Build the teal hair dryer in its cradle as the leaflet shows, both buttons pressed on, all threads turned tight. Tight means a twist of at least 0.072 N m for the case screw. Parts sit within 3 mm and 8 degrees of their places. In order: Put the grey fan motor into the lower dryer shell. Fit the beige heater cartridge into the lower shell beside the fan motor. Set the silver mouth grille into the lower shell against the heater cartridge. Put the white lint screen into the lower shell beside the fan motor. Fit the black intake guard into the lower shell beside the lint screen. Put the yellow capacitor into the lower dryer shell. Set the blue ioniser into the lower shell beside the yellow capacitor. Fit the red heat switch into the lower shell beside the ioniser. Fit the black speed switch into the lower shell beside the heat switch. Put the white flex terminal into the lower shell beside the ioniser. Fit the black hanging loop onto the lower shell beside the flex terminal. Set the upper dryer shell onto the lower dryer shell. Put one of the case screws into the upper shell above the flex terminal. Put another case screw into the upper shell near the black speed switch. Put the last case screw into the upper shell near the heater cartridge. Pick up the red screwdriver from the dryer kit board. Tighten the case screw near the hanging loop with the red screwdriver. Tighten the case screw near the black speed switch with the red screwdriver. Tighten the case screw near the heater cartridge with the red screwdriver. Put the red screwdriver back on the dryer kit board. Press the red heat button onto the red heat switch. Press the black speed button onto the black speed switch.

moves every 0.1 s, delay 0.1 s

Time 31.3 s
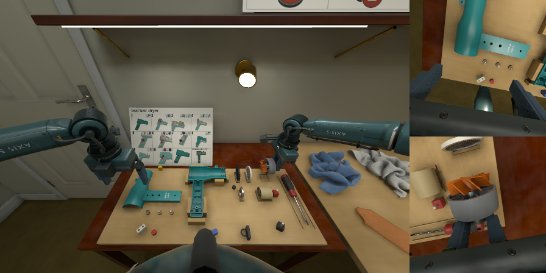C539 R576617345500600500501500600025e613538285 L438598313500600500600500499110e375541272 E500538

R461481499
R451493500
R448498500
R449500500
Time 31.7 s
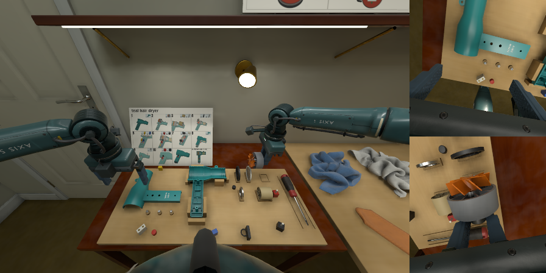C539 R556610345501600499501500600025e605533292 L438598313500600500600500499110e375541272 E500538

R449500500
R449500499e467498520
R449500499e466498518
R449499500e462500518
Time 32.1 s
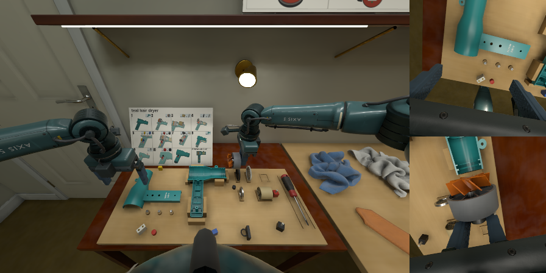C539 R537610345501600500501500600025e595533299 L438598313500600500600500499110e375540272 E500538

R449499499 L500500500
R449500499
R449502500
R456509500
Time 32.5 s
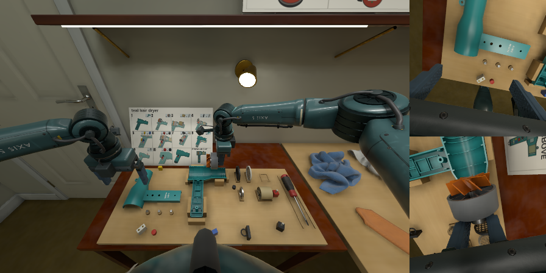C539 R514610345501600500501500600025e578534307 L438598313500600500600500499110e375540272 E500538

R468520500
R482524500
R494521500
R499516500
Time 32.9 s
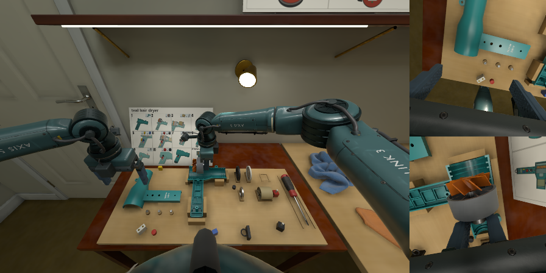C539 R502618345501600500501500600025e564539309 L438598313500600500600500499110e375541272 E500538

R501512500500500500500
R500508500
hold
R500501500
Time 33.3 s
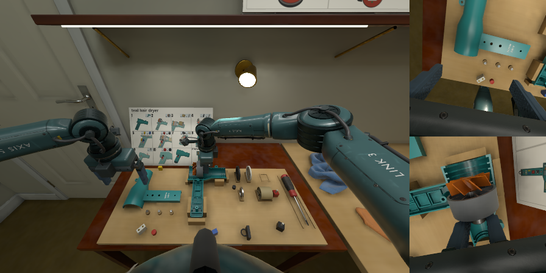C539 R502623345501600500501500600025e563543310 L438598313500600500600500499110e375541272 E500538

hold
hold
R501504500
R501508499
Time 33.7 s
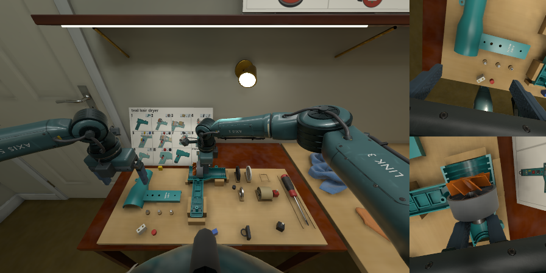C539 R502624345501600500501500600025e563543310 L438598313500600500600500499110e375541272 E500538

R500509499
R500508500
R500506500
R500505500
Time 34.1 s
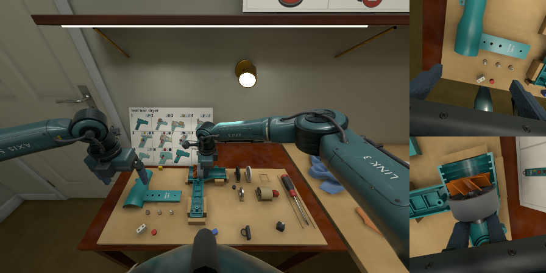C539 R502627345501600500501500600025e563545310 L438598313500600500600500499110e375541272 E500538

R500506500
R500506500
hold
hold
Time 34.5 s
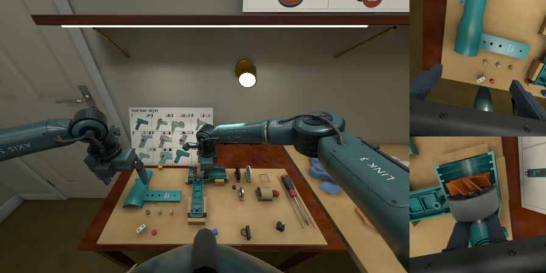C539 R502629345501600500501500600025e562546310 L438598313500600500600500499110e375541272 E500538

R500501500500500500510
R500501500500500500504
hold
hold
R500499500
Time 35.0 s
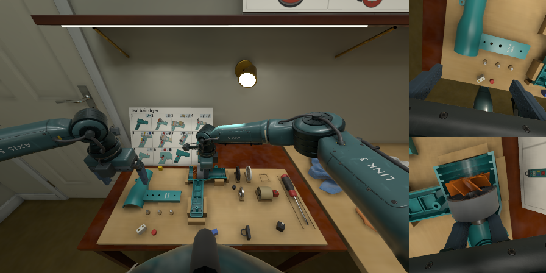C539 R502630345500600500501500600029e562546310 L438598313500600500600500499110e375541272 E500538

R500493500
R500486500
R501475500
R504467498
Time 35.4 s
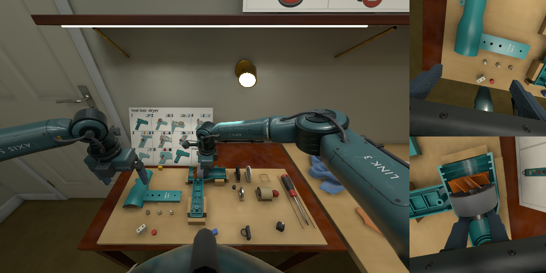C539 R503623345500600500501500600029e564543310 L438598313500600500600500499110e375541272 E500538

R519471493e523478497
R536483487e538481493
R545493484e545486489
R546498484
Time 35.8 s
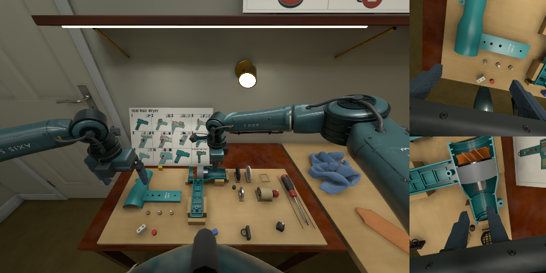C539 R513615341500600500501500600029e573536308 L438598313500600500600500499110e375541272 E500538

R546500484
R547501483
R547501483
R547500483
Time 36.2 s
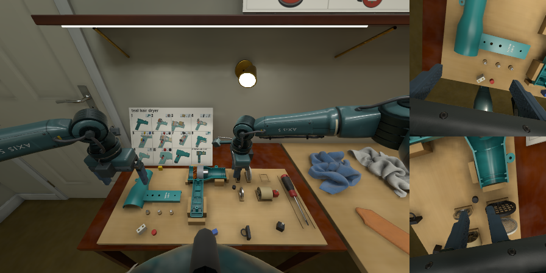C539 R534615334500600500501500600029e593533300 L438598313501600500600499499110e375541272 E500538

R546500483
R546502484
R542506485e529502473
R536511487e522501477
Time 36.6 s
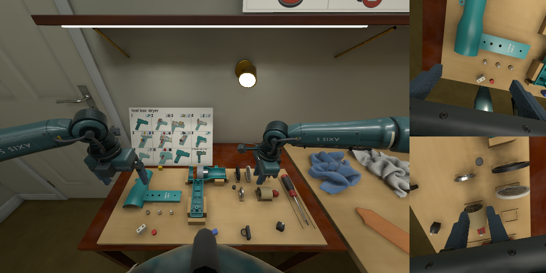C539 R556616325500600500501500600029e613534285 L438598313500600500600500499110e374541272 E500538

R523515492e512505487
R510515497
R502514500
R500512500
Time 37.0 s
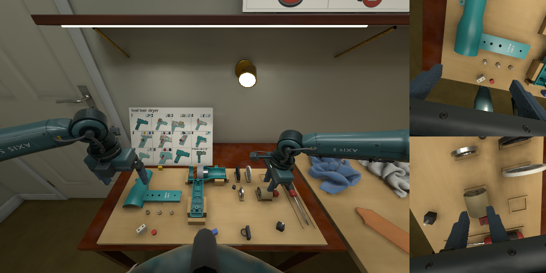C539 R562622323500600499501501600029e616536282 L438598313500600500600500499110e375541272 E500538

R500506500
hold
hold
R500500500500500500530
hold
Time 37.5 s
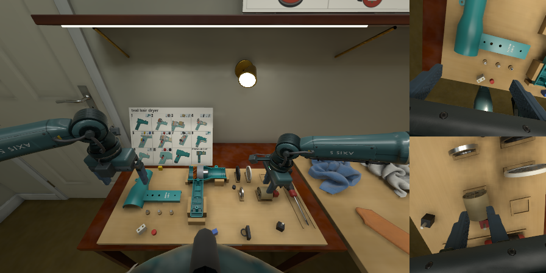C539 R562624323500600499501501600029e616536282 L438598313500600500600500499110e375540272 E500538

hold
hold
hold
hold
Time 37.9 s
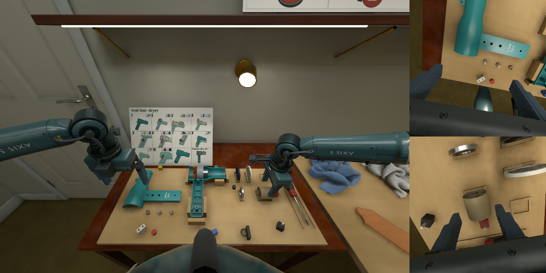C539 R562624323500600499501501600059e616536282 L438598313500600500600500499110e375540272 E500538

R500504500
R500510499
R500515499
R500516500
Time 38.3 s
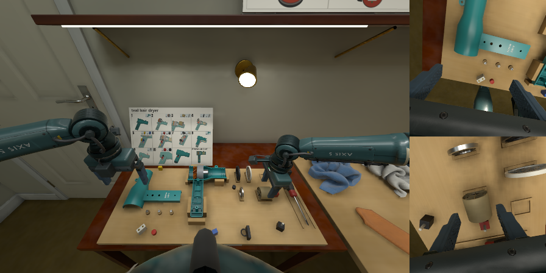C539 R562626323500600499501501600059e616537282 L438598313500600500600500499110e375540272 E500538

R500515500
R501511500
R500507500
hold
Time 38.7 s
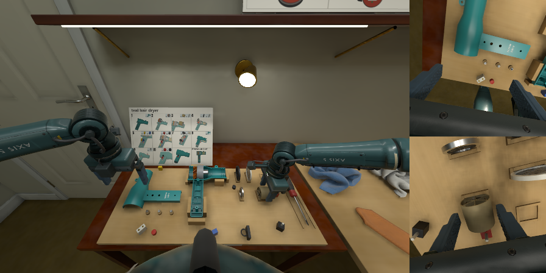C539 R562632323500600499501501600059e615541284 L438598313500600500600500499110e375540272 E500538

hold
hold
R501500500500500500460
R501500500500500500460
R500500500500500500460
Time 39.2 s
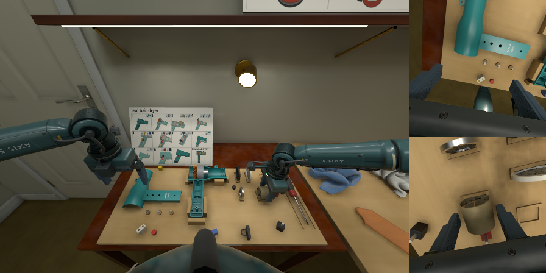C539 R562633323500600499501501600054e615541284 L438598313500600500600500499110e375540272 E500538

R500500500500500500460
R500500500500500500490
R500500500500500500490
R500497500500500500490
R500491500
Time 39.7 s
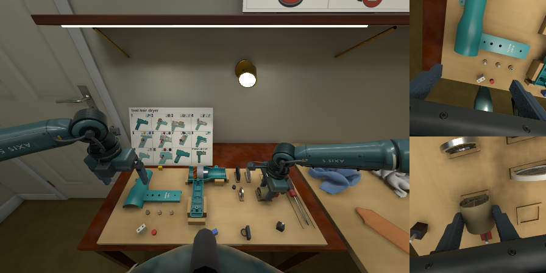C539 R562632323500600499501501600046e615540284 L438598313500600500600500499110e375541272 E500538

R500482500
R500471500
R497463501e503482495
R491458503
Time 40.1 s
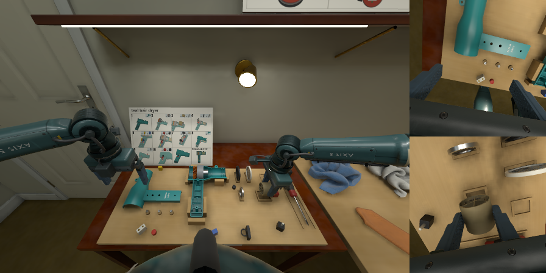C539 R562621323500600500501500600046e616536281 L438598313500600500600500499110e375541272 E500538

R480465509
R467481515
R457493519
R454499520
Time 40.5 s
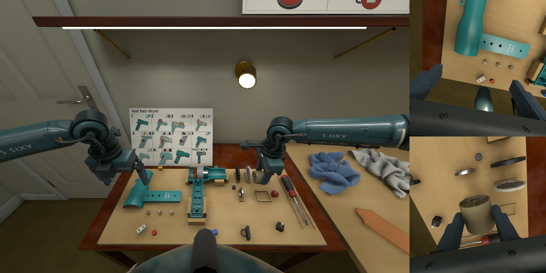C539 R548611329501600499501501600046e607532290 L438599313500600500600500499110e375541272 E500538

R454500520e461498528
R454500520
R454500521
R455501521
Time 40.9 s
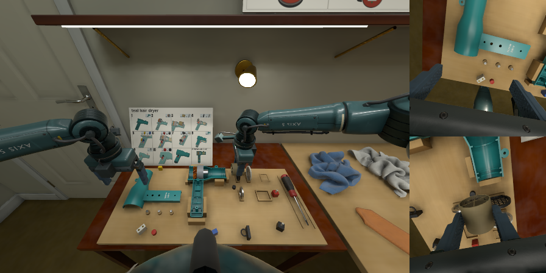C539 R528611338501600499501501600046e589532302 L438598313500600500600500499110e375541272 E500538

R460506518
R468516514
R480521510
R492519505
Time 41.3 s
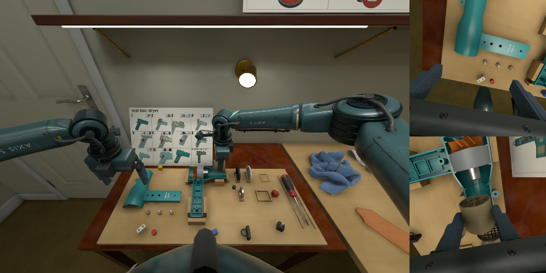C539 R515615344501600499501501600046e577536307 L438598313500600500600500499110e375541272 E500538

R499515501
R501513500
R501509499
hold
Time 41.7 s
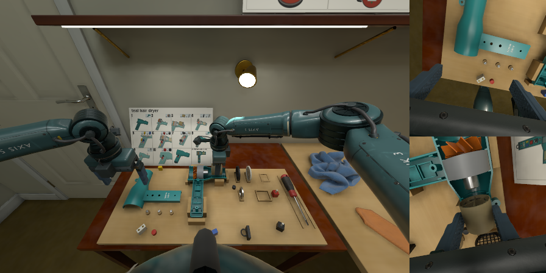C539 R514622345501600500501500600046e573540308 L438598313500600500600500499110e375541272 E500538

hold
hold
R501504501
R502508500
R501508500
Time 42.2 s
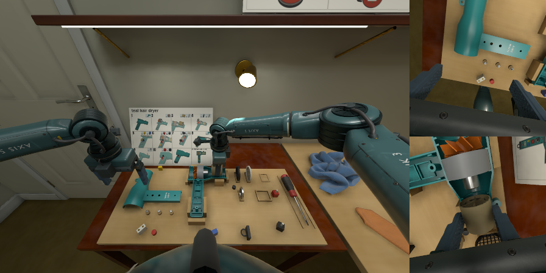C539 R514623345501600500501500600046e574541308 L438598313500600500600500499110e375541272 E500538

R501506500
R500506500
R500506500
R500505500
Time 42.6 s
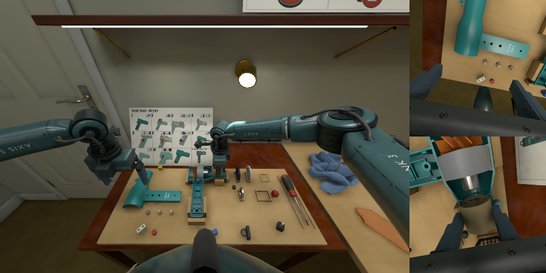C539 R514626345501600500501500600046e573543308 L438598313500600500600500499110e375541272 E500538

R500505500
hold
hold
R500501500500500500513
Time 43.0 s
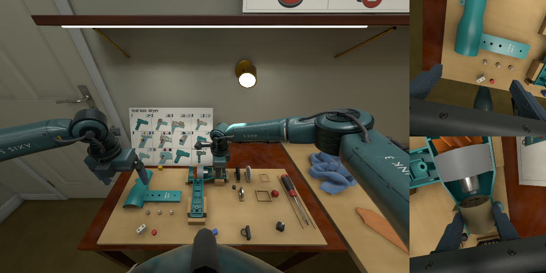C539 R514628345501600500501500600046e573544308 L438598313500600500600500499110e375541272 E500538

hold
hold
hold
R500499500
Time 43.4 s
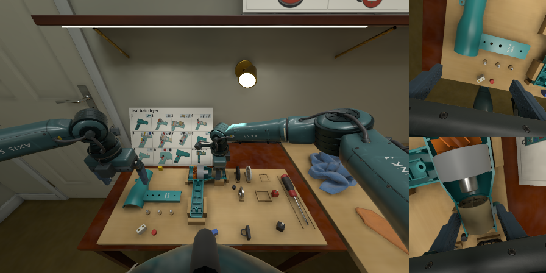C539 R515628345501600500501500600059e573544308 L438598313500600500600500499110e375541272 E500538

R500494500
R500488499
R504479496
R510474492e515481496
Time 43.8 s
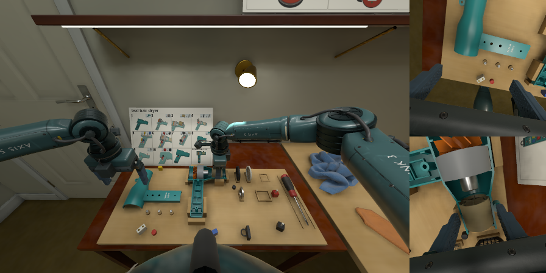C539 R515624344501600500501500600059e575541308 L438598313500600500600500499110e375541272 E500538

R520481483e525480492
R531491475
R536497471
R537500470
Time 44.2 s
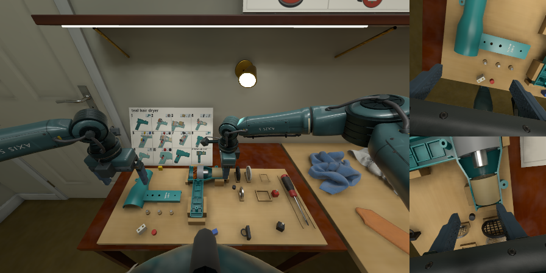C539 R523617338500600500501500600059e585535304 L438598313501600500600499499110e375541272 E500538

R533503471
R529506475
R519510484
R509512493
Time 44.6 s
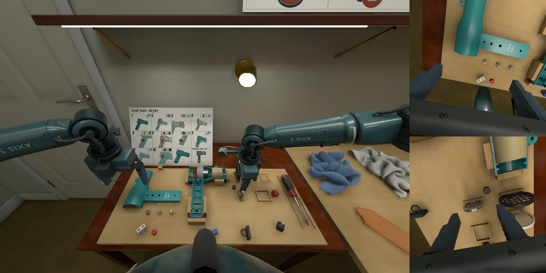C539 R538619324500600500501500600059e601534295 L438598314500600500600500499110e375541272 E500538

R502512498
R501510500
R500506500
hold
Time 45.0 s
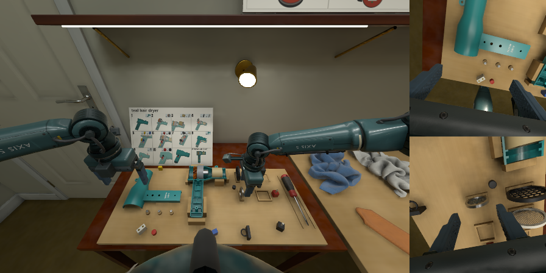C539 R540623323500600500501500600059e601536295 L438598313500600500600500499110e375541272 E500538

hold
hold
R501507500
R501514500
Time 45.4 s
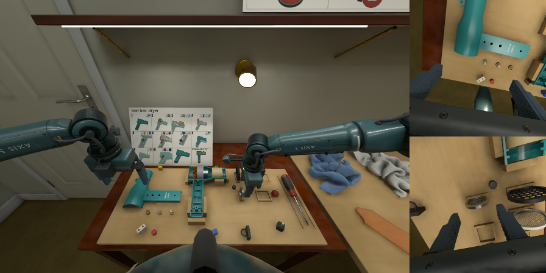C539 R540625323500600500501500600059e601537296 L438598313500600500600500499110e375541272 E500538

R500516500
R500515500
R500513500
R500509500
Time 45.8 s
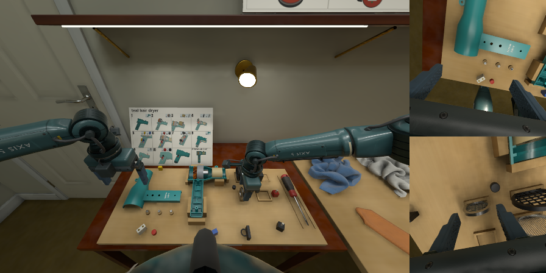C539 R540631323500600500501500600059e600540297 L438598313500600500600500499110e375541272 E500538

R500505500
hold
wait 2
R500500500500500500460
R500500500500500500460
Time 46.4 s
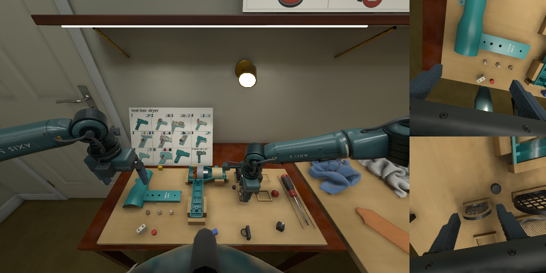C539 R540633323500600499501500600059e600541297 L438598313500600500600500499110e375541272 E500538

R500500500500500500460
R500500500500500500460
R500500500500500500490
R500500500500500500490
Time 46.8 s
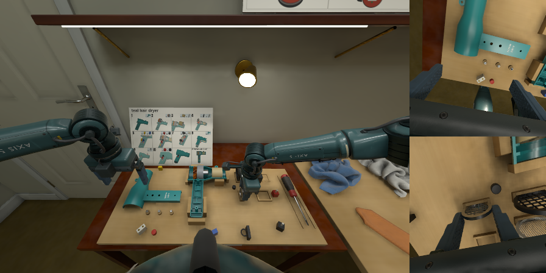C539 R540633323500600499501501600046e600541297 L438598313500600500600500499110e375541272 E500538

R500497500500500500490
R500492500e500492500
R500483500
R500475500
R499466501
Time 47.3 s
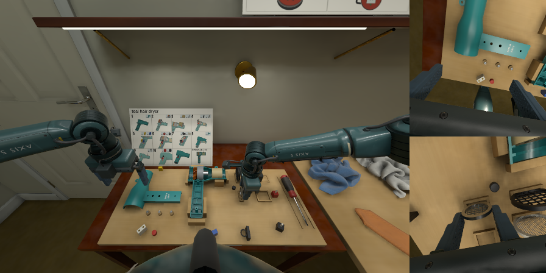C539 R540629323500600500501500600046e601538296 L438599313500600500600500499110e375541272 E500538

R497458504
R491463512
R481478526
R474491536
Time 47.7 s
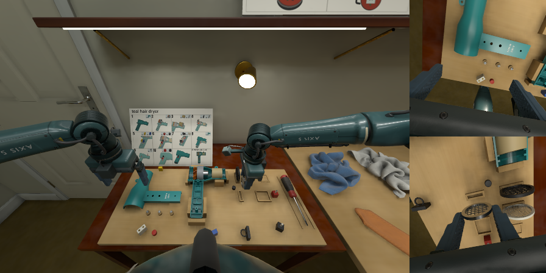C539 R537613328500600500501500600046e598532297 L438599314500600500600500499110e375541272 E500538

R472500538
R476508533
R483518523
R490522514
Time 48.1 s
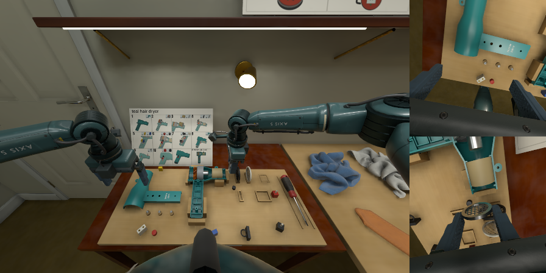C539 R527613341501600499501501600046e587534303 L438599313500600500600500499110e375541272 E500538

R497519506e490507504
R500514501e495504502
R500510500
R500508500
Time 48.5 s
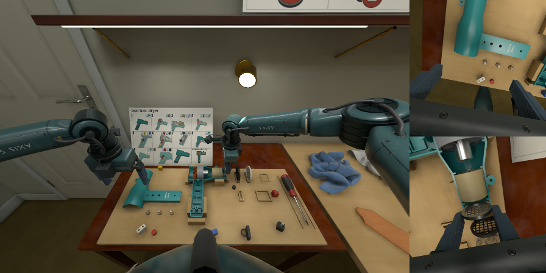C539 R525620345501600499501501600046e582537305 L438598313500600500600500499110e375541272 E500538

hold
R500501500
hold
hold
R497503499
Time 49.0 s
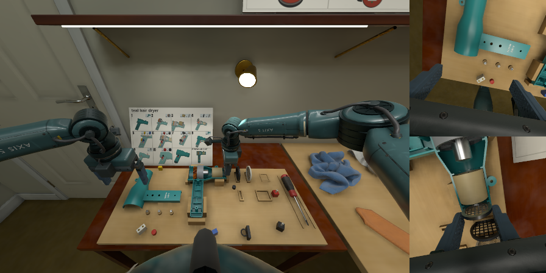C539 R525622345501600500501500600046e582538306 L438598313500600500600500499110e375541272 E500538

R494505498500501500500
R495507499
R499508500
R500507500
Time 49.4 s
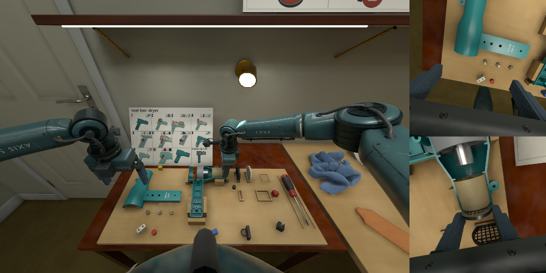C539 R523625344501600500502500600046e580539306 L438598313500600500600500499110e375541272 E500538

R500506500
R500506500
R500506500
hold
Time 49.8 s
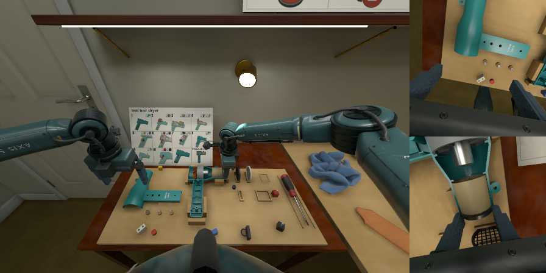C539 R523628344501600500502500600046e580542306 L438598313500600500600500499110e375541272 E500538

R500501500
hold
hold
R500501500500500500532
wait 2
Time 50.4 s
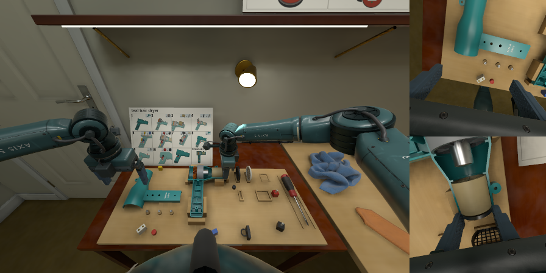C539 R523628345501600500502500600055e580542306 L438598313500600500600500499110e375541272 E500538

hold
hold
hold
R500496500
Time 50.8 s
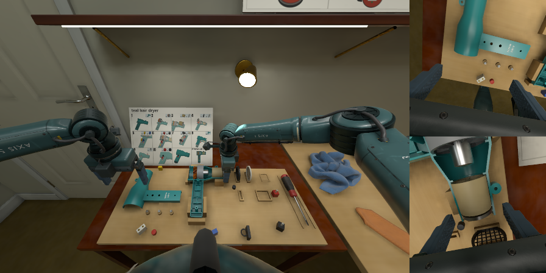C539 R523628344501600500502500600078e579542306 L438598313500600500600500499110e375541272 E500538

R500490500
R505481500
R512473500
R524473502
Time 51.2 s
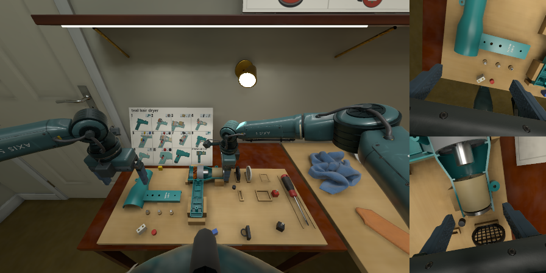C539 R524622344501600500502500600078e583537305 L438598313500600500600500499110e375541272 E500538

R539482502
R548490503
R548494503
R539499502499499500500
